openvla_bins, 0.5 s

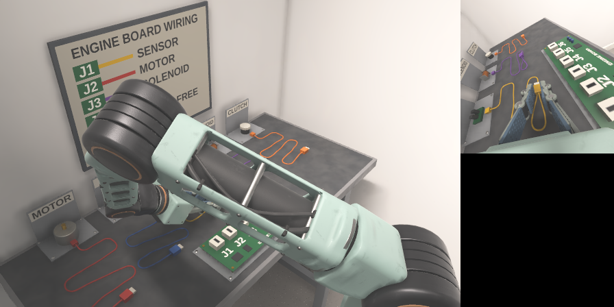R -46 123 977, 59 13 80, 62 56 -55, 17. Camera 694, -1 -82 -57

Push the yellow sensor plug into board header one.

135 106 100 96 80 161 0
